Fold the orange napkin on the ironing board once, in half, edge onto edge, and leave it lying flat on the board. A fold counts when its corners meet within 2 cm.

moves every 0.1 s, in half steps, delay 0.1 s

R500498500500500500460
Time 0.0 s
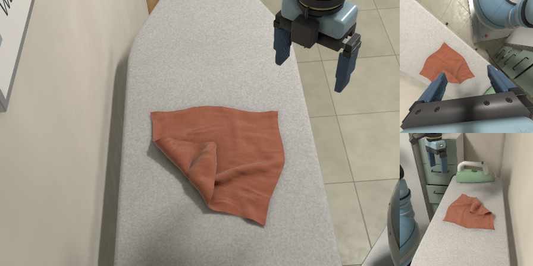C551 R531649398500600500579500438094e630551367

R487504503500504500460
R467510506500510500460
R450520510500526500460
R442526510500546500460
R437536511500562500461
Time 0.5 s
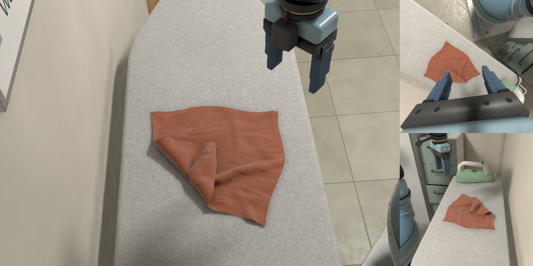C551 R524653400500600500570500428066e624551369

R435540512500568500500
R439546511500570500500
R442550510500570502500
R448554509500568502500
R449556512500568500500
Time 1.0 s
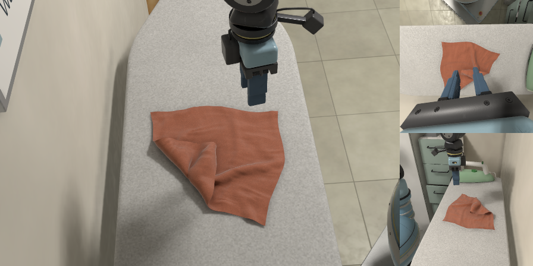C551 R508665402500600500515500401032e604554374

R454560509502570500500
R457564507502570500500
R463564507500570502500
R465566508500570502500
R472568505500568500500
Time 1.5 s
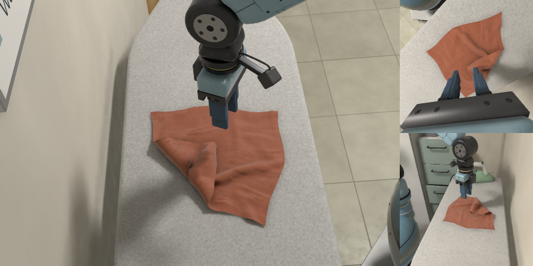C551 R496682404500600500453500412032e585560376

R474570504500566500500e439528503
R480564505500552500500
R486556505500532502500
R494538500500514502500
hold
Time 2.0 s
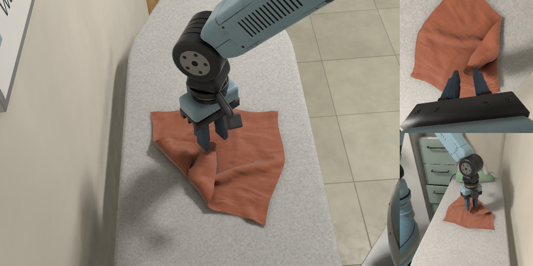C551 R491699405500600500420500441032e570567376

hold
hold
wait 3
R500496502
hold
R502496500
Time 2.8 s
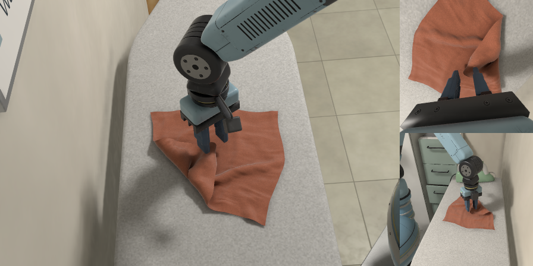C551 R490700405500600500419500441032e569568376

hold
hold
R500502502
R500506502
R500508502
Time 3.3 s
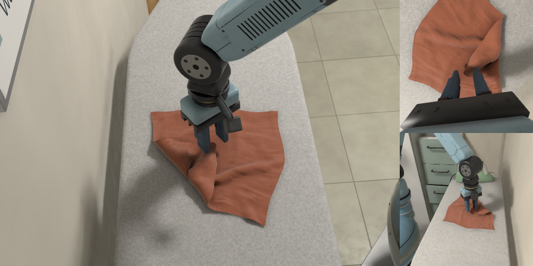C551 R491700405500600500419500441032e569568376

R502508500
R501510502
R500510502
R500510502
R500510500
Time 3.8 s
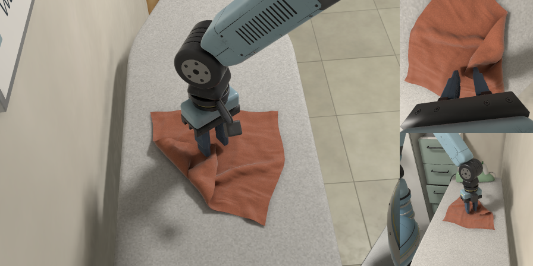C551 R491703406500600500419500441032e567569377

R502510500
R500510500
R500508500
R500508500
R500498500
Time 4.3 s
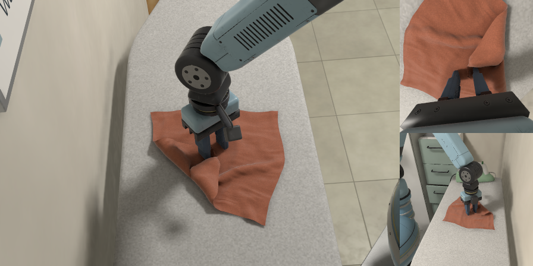C551 R491706406500600500419499441032e565570377

hold
hold
hold
R502498500
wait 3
R501498502502500499500
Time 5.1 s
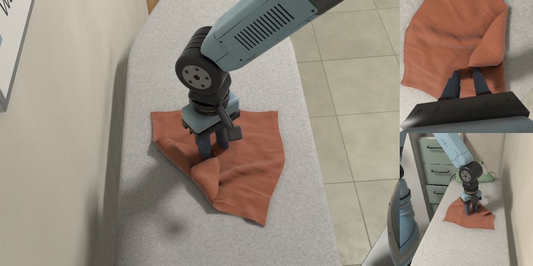C551 R491706405500600500419499441032e566570377

R501498502502500499490
R500498500
R498498500500502500479
hold
R498498500500500500482
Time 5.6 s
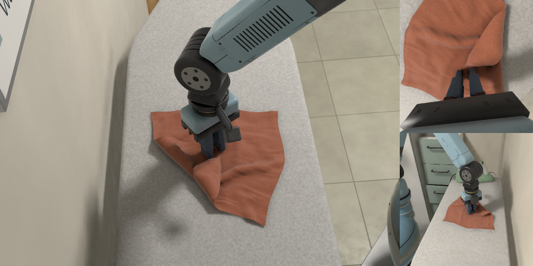C551 R490706405500600501419501442013e565570376

hold
R498498500
hold
R502498500
R502498500
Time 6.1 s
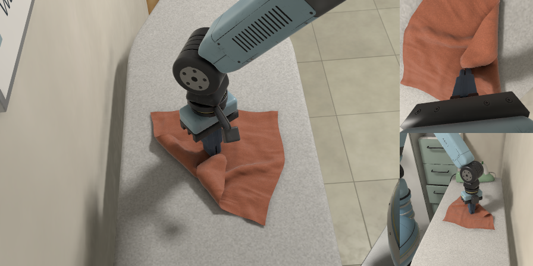C551 R490706405500600501419501441002e565570376

R500498500
R498496500
R498492500
R499482498
R497474497
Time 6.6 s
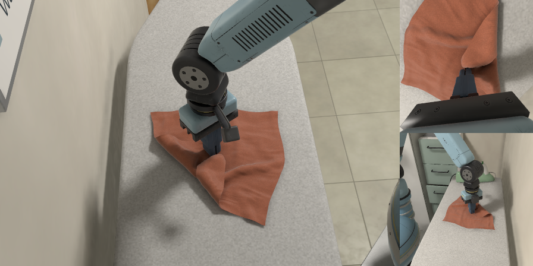C551 R490705405500600501419501441001e565570376

R493466496
R493466496
R497476497
R498488500
R500496500
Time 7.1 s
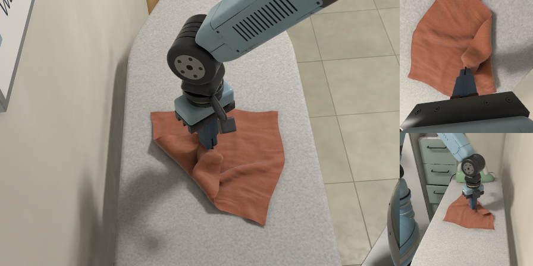C551 R489698404500600501419501441001e569568375

hold
hold
R486478490
R468458479500496500500
R456444472500478500500
R449442472500458500500
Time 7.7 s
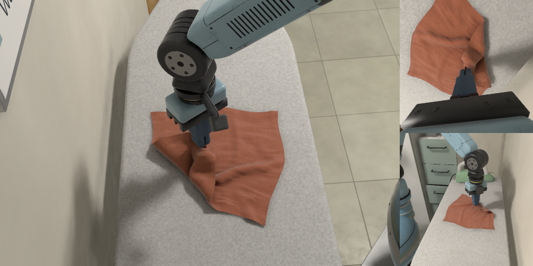C551 R484693401500600501421501439001e569568373

R444444475500444500500
R441452481498434500500
R435460489498430500500
R432472501500430500500
R435496518500432500500
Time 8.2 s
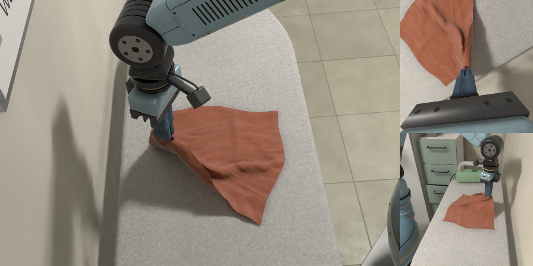C551 R468680396501600500465500406001e566570375

R445516537500432500500
R460534552500430500500
R478546554500430502500e470532558
R493552558500430502500
R502550556500432500500
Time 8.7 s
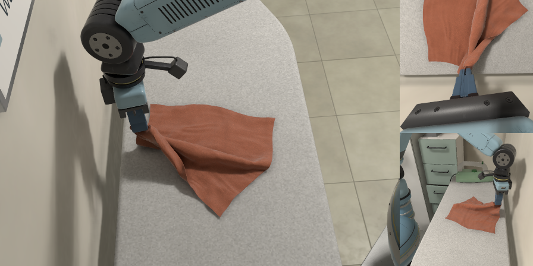C551 R458688407500600501527500404001e555578386

R505544547500442500500
R505536536500454500500
R505518520500474500500
R502504507
hold
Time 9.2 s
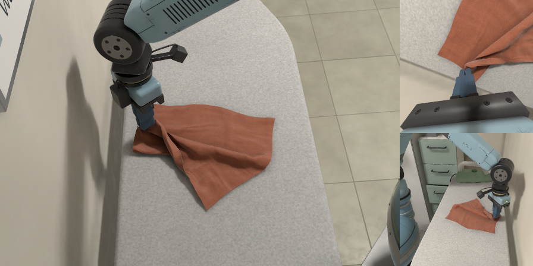C551 R458697416500600501562500422001e553583396

hold
hold
R503508521500504500500
R504516542500508500500
R503522554500510500500
R503520552500510500500
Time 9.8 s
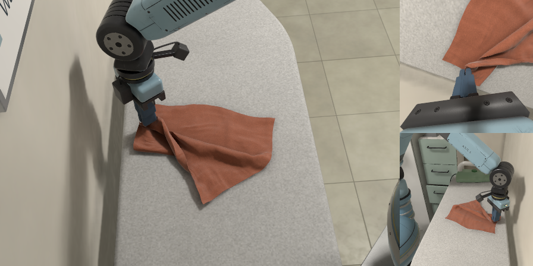C551 R459700422501600501559500419001e552584398

R504520550500508500500
R502516542500508502520
R502506525
R501498511500502500500
hold
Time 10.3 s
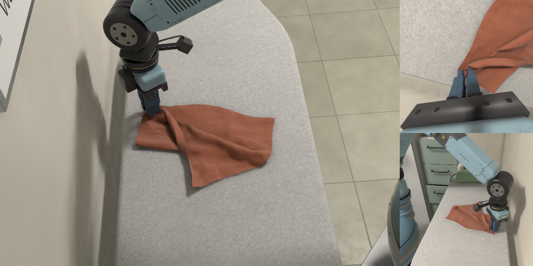C551 R459704432500600500554500416015e550588403

R500496500
hold
hold
hold
R503472495500504500510
R508448484500512500500
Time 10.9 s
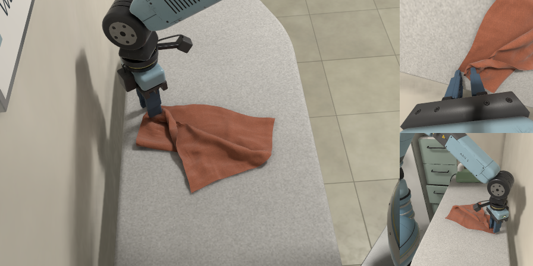C551 R459703432500600500553500415021e550588403

R520432456500528500500
R531436427500544500500
R542448401500552500500
R548470393500556500500
R550492387500558500500
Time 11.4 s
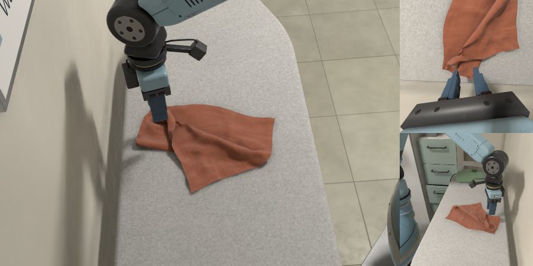C551 R467689415500600500522500403031e559577391

R550508387500558500500
R548526393500556500500
R546536400500550500500e514486454
R536540425498536500500
R523536450498520500500
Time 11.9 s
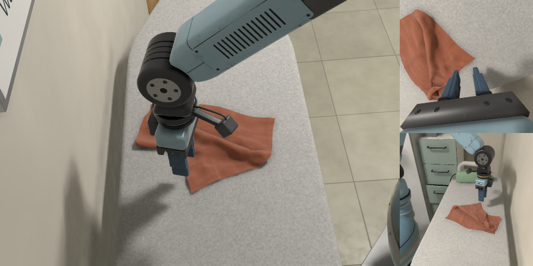C551 R479694387500600501474501403031e567569374

R510522476
R504506491500502500500
hold
hold
hold
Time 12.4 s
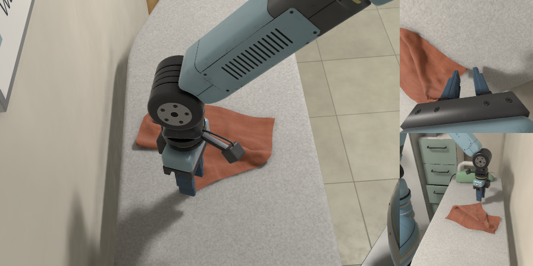C551 R481699382500600500468500405031e566569371

R501510502
R503524503
R501528502
R500520502
R501516502
R502514500
